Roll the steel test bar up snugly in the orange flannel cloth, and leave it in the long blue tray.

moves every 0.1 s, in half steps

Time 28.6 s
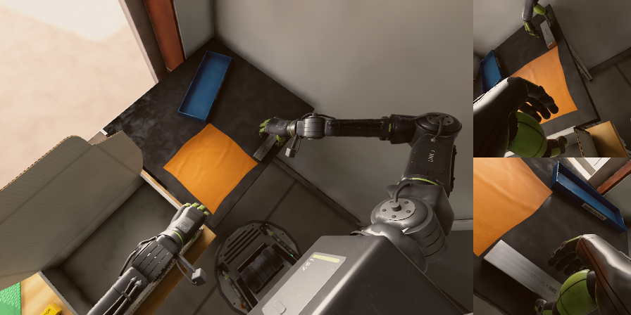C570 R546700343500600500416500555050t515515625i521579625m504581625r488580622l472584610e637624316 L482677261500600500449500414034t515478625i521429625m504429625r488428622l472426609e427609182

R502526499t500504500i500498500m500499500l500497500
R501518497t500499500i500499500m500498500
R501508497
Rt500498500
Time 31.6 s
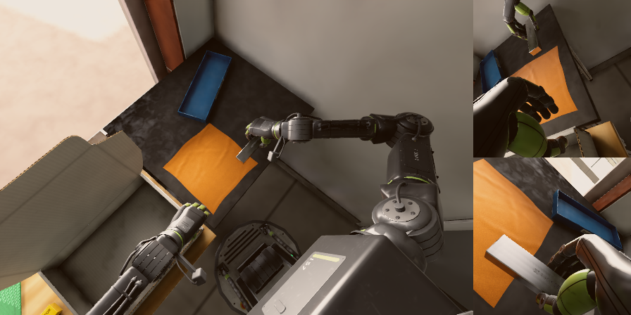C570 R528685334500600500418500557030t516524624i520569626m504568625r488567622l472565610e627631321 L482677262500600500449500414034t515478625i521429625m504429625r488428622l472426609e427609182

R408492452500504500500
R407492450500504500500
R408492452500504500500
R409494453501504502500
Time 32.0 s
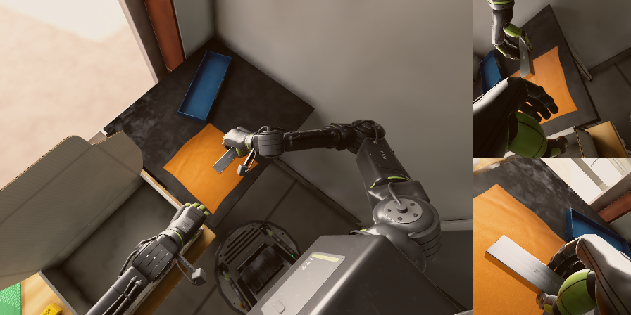C570 R507685323501600500420500560030t516524624i520569626m504568625r488567622l472565610e606645323 L482677261500600500449500414034t515478625i521429625m504429625r488428622l472426609e427609182

R415500455501504502500e402534496
R426512460t499530489e417528490
R443526469500502500500e437526484
R470530482e467520486
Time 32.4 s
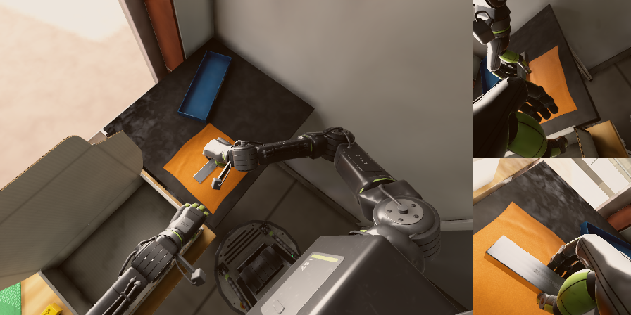C570 R492691316501600500421500561030t516524624i520569626m504568625r488567622l472565610e587652320 L482677261500600500449500414034t515478625i521429625m504429625r488428622l472426609e427609182

R492524493e493512490
R502510499e503504496
Re502500499
hold
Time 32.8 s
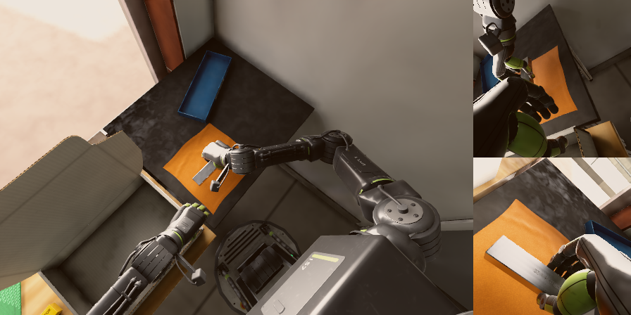C570 R492694315500600501421500561030t515524624i520569626m504568625r488567622l472565610e587654318 L482677261500600500449500414034t515478625i521429625m504429625r488428622l472426609e427609182

hold
R498506496
R495520496
R495526496
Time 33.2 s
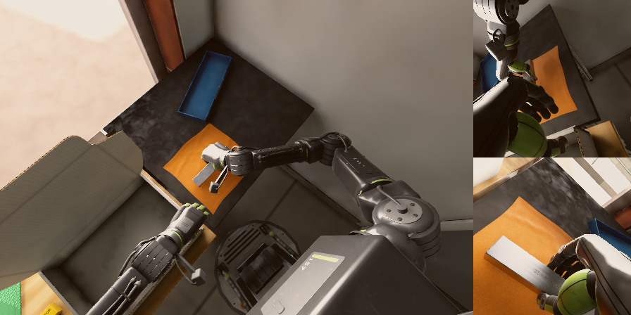C570 R491698315501600500421500561030t515524624i520569626m504568625r488567622l472565610e586655317 L482677261500600500449500414034t515478625i521429625m504429625r488428622l472426609e427609182

R497524499
R499518498
R502514499t499523493i501486496m501493498r500496499
R502504499t499508498i500495499m500498499r500498499
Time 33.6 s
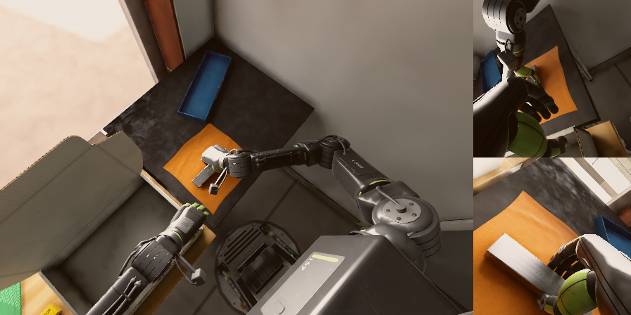C570 R490703315500600501421500561031t515523624i521569625m504568625r488567622l472565610e586657315 L482677261500600500449500414034t515478625i521429625m504429625r488428622l472426609e427609182

R504498498500498500500t500499500i500501500m500501500r500501500l500501500
Rt500497500i499504500m500503500r500503500l500504500
R502500499t500496500i500505500m500505500r500505500l500506500
Rt500493500i500508500m500509500r500510500l500512500
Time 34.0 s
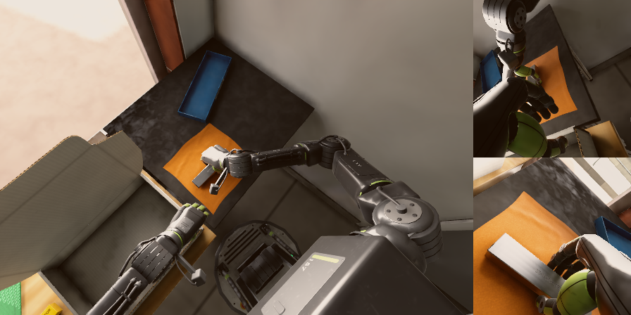C570 R490703315500600501420500561037t515520624i520573626m504571625r488570622l472569610e586657316 L482677261500600500449500414034t515478625i521429625m504429625r488428622l472426609e427609182

Rt500495500i501505500m500506500l500512500
Rt500498500
Rl501503499
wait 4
R504498500
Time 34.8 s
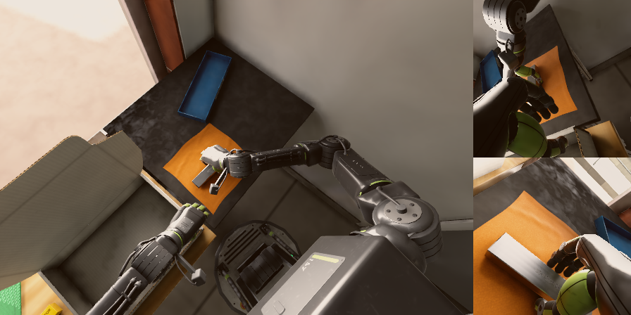C570 R490703315500600500420500561047t515516624i521578626m504577625r488578622l473580609e586657315 L482677261500600500449500414034t515478625i521429625m504429625r488428622l472426609e427609182

hold
hold
hold
R502486499500496500500
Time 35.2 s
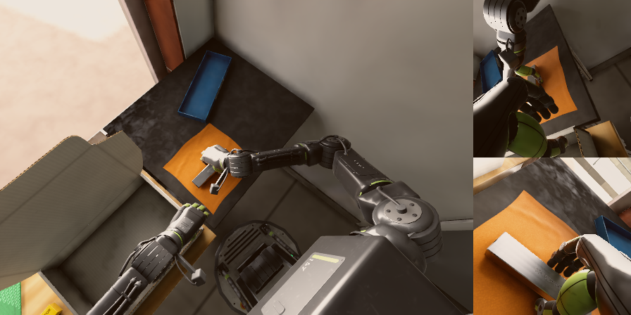C570 R491703315500600500420500560047t515516624i521578626m504577625r488578622l473580609e587657316 L482677261500600500449500414034t515478625i521429625m504429625r488428622l472426609e427609182

R504474498500488500500e504482516
R511464499500478500500e516472526
R518462500500468500500r500499500e528468526 L503498501
R525472500500464500500e537466523 L509500509
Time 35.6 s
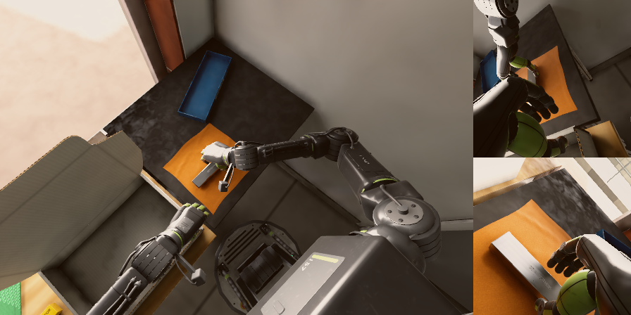C570 R493696315500600501410500544047t515516624i521578626m504577625r488578622l473580609e590652320 L482677262500600500449500414034t515478625i521429625m504429625r488428622l472426609e427609182

R530482500498464501500t500502500i500499500l500499500 L515502519
R534492500498464501500t500501500m500499500 L521504530
R535498502500464500500r500499500l500498500 L525508539
R536500499500464500500t500505500i500497500m500498500 L528512539
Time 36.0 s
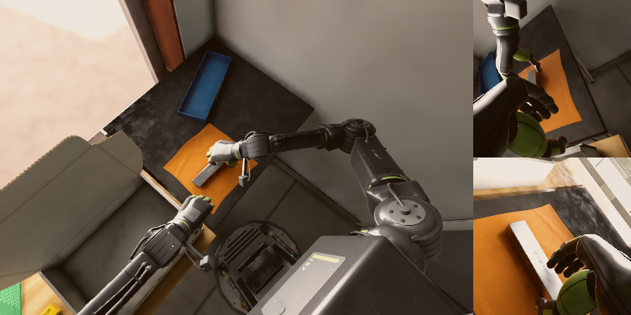C570 R500695315500600501402500518045t515517624i521577626m504577625r488577622l473579609e599645324 L486679269500600500449500414034t515478625i521429625m504429625r488428622l472426609e427611191

R536500499498464501500t500501500i500499500m501500500r500498500 L527516538502500499500
R536500499498464501500t500505500i500497500m500499500 L524520537
R536502499500464500500t500499500i500499500r500498500l500498500 L522526533
R534500500500464500500t500504500i500497500m500499500 L518532529
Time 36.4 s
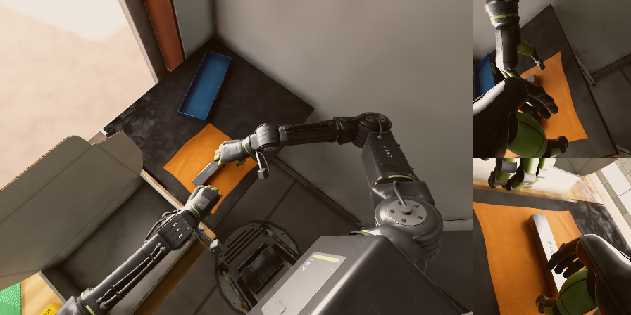C570 R508695316499600500400499491040t515520624i521574626m504575625r488575622l473577609e607639325 L491685277500600500449500414034t515478625i521429625m504429625r488428622l472426609e429616201

R534500500500464500500t500499500i500499500r500498500 L515538524
R536500499500464500500t500505500i500497500m500499500 L512540518502500499500e511522526
R536500499500462500500t500499500i500499500m499500500l500499500 L509538513
R534500500500462500500t500504500i500497500m500499500 L506534511
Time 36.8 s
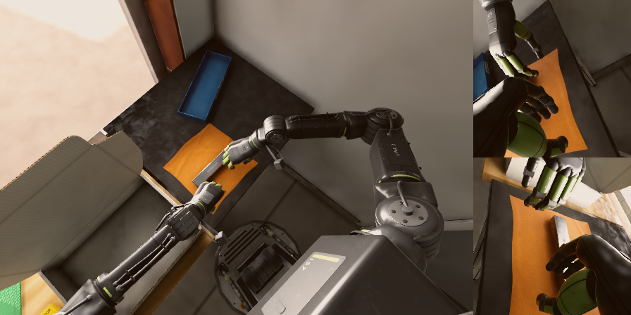C570 R516696316499600500407499464036t515522624i521571626m504575625r488573622l473576609e612635326 L494694282501600501449501414034t515478625i521429625m504429625r488428622l472426609e432621207

R533504498500464500500t499500500i501500500r500499500l500498500 L506534506
R535510497500464500500i500501500m500497500 L504532503
R533518498500464500500t500499500i500501500m500497500r500499500 L501528502
R524526498500472500500 L500526500
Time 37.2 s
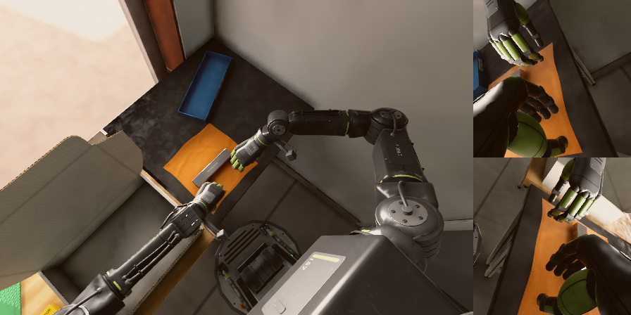C570 R523699317499600500419499441034t515523624i521572626m504572625r488573622l473574609e614634326 L494701283501600501449501414034t515478625i521429625m504429625r488428622l472426609e434626209

R515532499500484500500 L501524497
R508528498499492498500 L501518497
R503518496e492504502 L499510498
R499508498500500500500 L498510496
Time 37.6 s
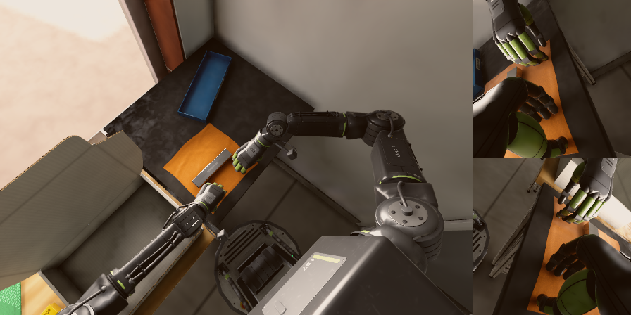C570 R524704316499600500423499437035t515522624i521572626m504571625r488572622l473574609e613636325 L494703283501600501448501414035t515478624i521429625m504429625r488428622l472426609e435629209

hold
hold
R498506496t500502500i500498500r500494500l500494500 L500508500t500497500r500505500l500505500
R497506495t500507499i500496499m500498500 L503508501t500493499i500502500m500502500
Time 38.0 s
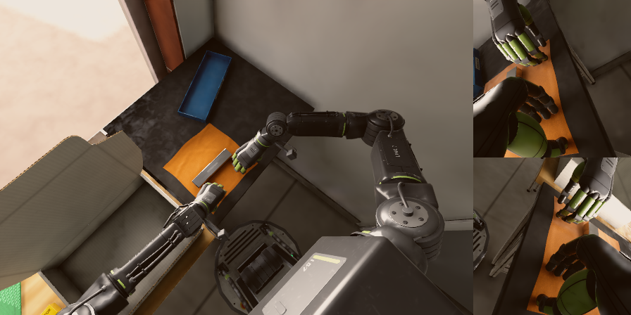C570 R524704316499600500423499437034t515522624i521570625m504571625r488569622l473571609e613635326 L495703283500600500448500414035t515479625i521429625m504429625r488431622l472429609e435629210

R496506493t500511498i500494499 L504506503t501488497i500504499m500503499
R496506493t501512498i500495499m500497499r500497500l500498500 L504506503t501487497i500505499r500502500l500502500
R497504490t501509498i500495499m500497499l500498500 L504506503t501491498m500502499r500502500l500502500
R497504490t501506499m500498500r500497500l500497500 L504504500i500502500m500501500
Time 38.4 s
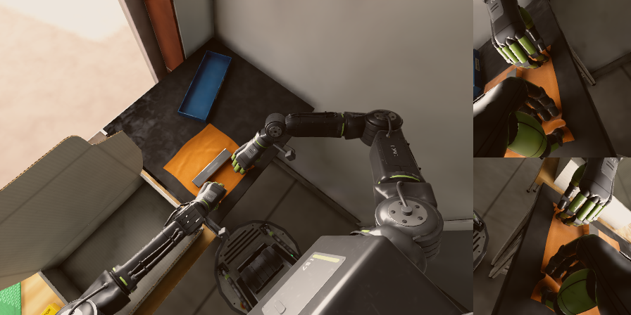C570 R523704315499600499423499437017t516534622i521564624m504567624r488565622l473567609e612636326 L495704285501600501449501414017t516466622i521435624m504433624r488434622l472432609e435629210

R497502490i500497500m500498500 L504504500t500497500i500501500m500501500r500502500l500502500
R498502492t500502500i500498500m500498500r500498500l500498500 L505502502i500501501m500501501
R498502492t500502500i500498500m500498500r500498500l500498500 L505502502t500498500m500501501r500502500l500502500
R497500490t500502500i500498500r500497500l500497500 L505502502t500498500i500501501m500501501r500502500l500502500
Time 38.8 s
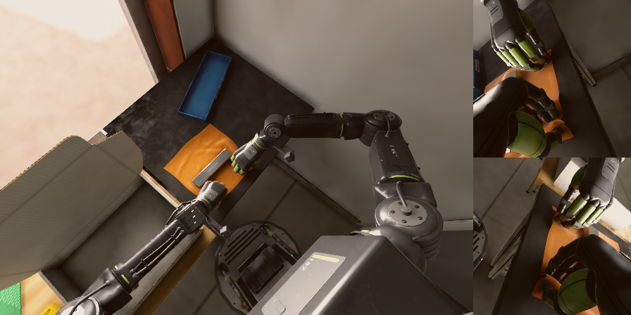C570 R522704314499600499423499437011t516537622i521561624m504564624r488562622l473564609e612636326 L496704286501600501448501414012t516464622i521438624m504436624r488436622l472434609e436630211

R497500490m500499500 L504500500t500497499i500501500m500502500r500503500l500503500
R496498493t500502499i500498500m500498500r500498500l500498500 L504500500
Rr500498500l500498500 Lt500497500i500501500m500502500r500502500l500502500
R500498496t500502500 L502498499
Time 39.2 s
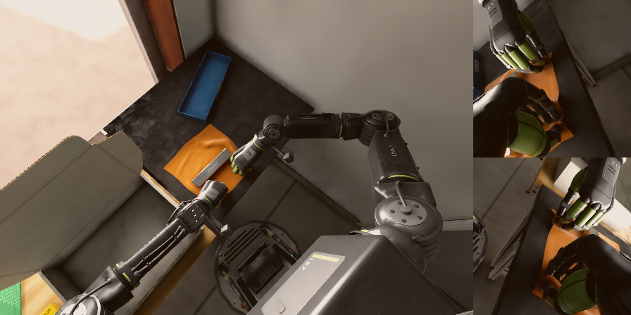C570 R522704313499600499423499437006t516539621i521558624m504562624r488560622l472562609e611637326 L497704286501600501449501414007t516461621i521440623m504438624r488439622l472437609e436630212

Ri500499500 L501498497r500501500l501501500
Lt500498499i500501500m500501500r500502500l501502500
Rt500502500i500499500m500498500r500499500l500499500 Lm500501500r500502500
Ri500499500l500498500 Lt500498500l500502500
Ri500498500r500498500 Li500501500m500501500r500501500
Rt500502500l500498500
Ri500498500m500499501r499498500 Lt500499500i500502500m500501500r500501500l500501500
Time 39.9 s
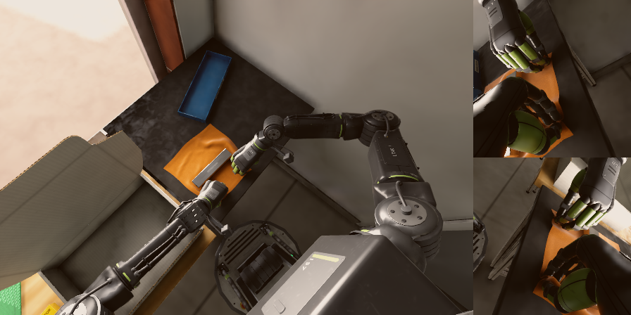C570 R522704313499600499423499437002t516541622i521557624m504560624r488557622l472558609e611637326 L497703286501600501449501414002t516458622i520442624m504440624r488442622l473440609e436630212

R500498496m500498500 Lm500502500r500502500
Rt500503499i500497499r500498500l500499500 Lt500499499l500501500
Rm500498500l500498500 Lt500498499i500501500l500501500
Ll500501500
hold
R497494499t500504499r500499500 L499494498i500502500r500501500l500501500
R495488503i500497500m500499500 L496488502
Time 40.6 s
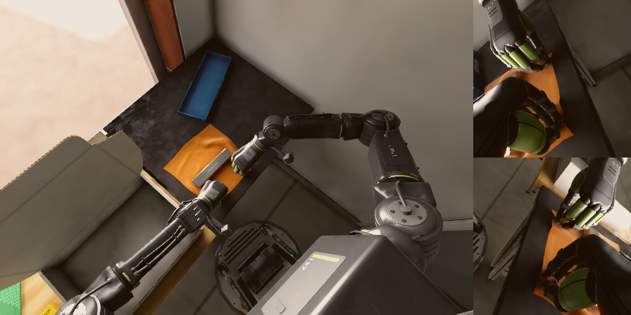C570 R521704313499600499423499437000t516542622i521556624m504558624r488555622l472556609e611636326 L497703286501600501449501414000t516457621i520443624m504442624r488444622l472442609e436630212

R490478507 L492480506
R485470510i500496499l500499500 L489472508499500498500t500498500m500501500
R482468512499500498500t500505499i500495499m500498500r500499500l500498500 L483466511
R481468515498500496500 L480466513498500496500
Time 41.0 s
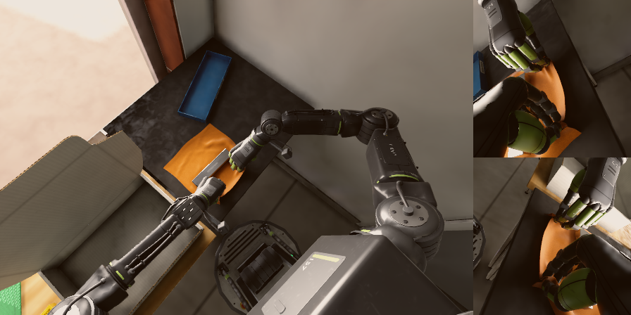C570 R519699316500600499423499437000t516542622i521556625m504557624r488554622l472555609e609635327 L494698288501600500449501414000t516457621i520443624m504443624r488444622l472442609e435625213

R483474511r500498500 L485476510t500497499i500502499m500501500r500501500l500501500e496470509
R493488504499500498500t500506498i499494498m500498499l500499500 L493488504i500503499
Rr500498500l500499500
R501498497 L501498497500500500500l500501500
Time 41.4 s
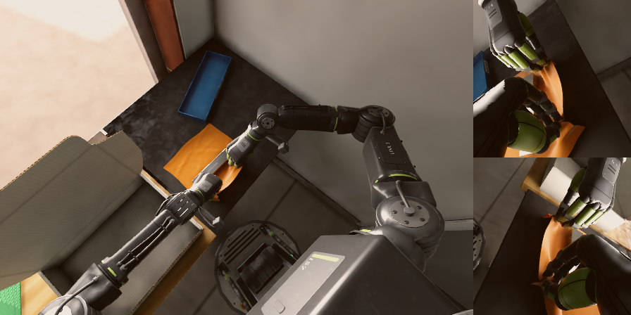C570 R516696317501600498423500437000t515542623i521556625m504555624r488552622l472554609e606635328 L492695290503600499449501414000t516457621i521443624m504444624r488445622l472443609e434621214

L501498497
Rt501506498
Rm500499500
R495492503499500498500 L495494503499500498500
R485482510496500497500 L486484512495500496500
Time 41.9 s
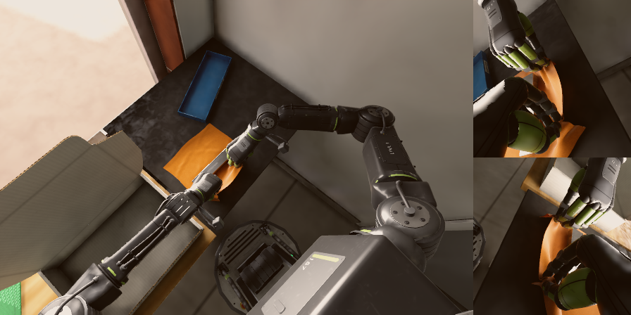C570 R516695318502600498423500437000t515542623i520556625m504555624r488551622l472553609e606635328 L492695290503600499449501414000t516457621i521443624m504444624r488445622l472444609e434621214

R477478517494500494500l500499500 L476480519494500494500
R473480521494500492500 L473482521494500492500
R469484523494500492500 L471486522494500492500
R469490523494500492500 L472490524494500492500
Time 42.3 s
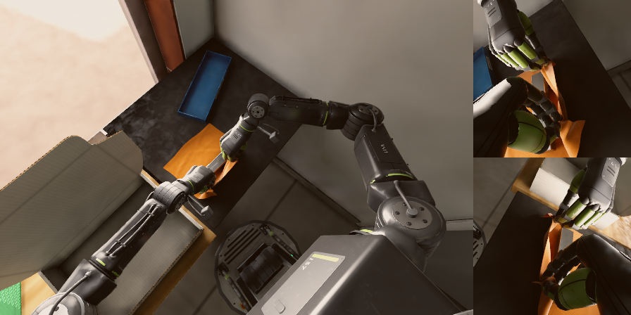C570 R510692323507599493423501437000t515542623i520556625m504555624r488551622l472553609e597635330 L486691295509599494449499414000t516456621i521443624m504444624r488445622l472444609e434618216

R471496522493500490500 L471496522493500490500
R472500524493500490500 L471502522493500490500
R472506524494500492500 L471508522494500492500
R473512521494500492500e440498498 L474514523494500492500
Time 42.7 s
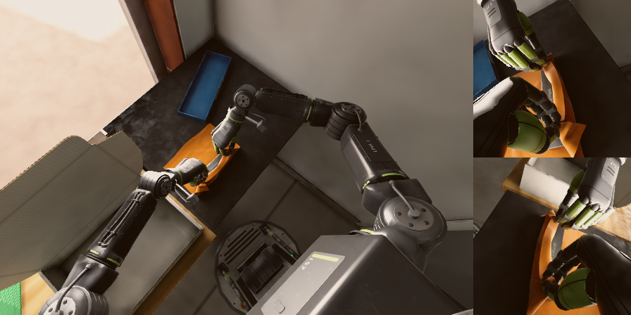C570 R504692328514598487423502437000t515542623i520556625m504555624r488551622l472553609e585635330 L480692300516598488448498414000t516456621i521443624m504444624r488445622l472444609e436622219

R475518520494500492500 L476518519494500492500
R475522518494500494500 L479522516494500494500
R481522515495500496500 L481522515495500496500
R485514510498500496500 L487516509496500497500
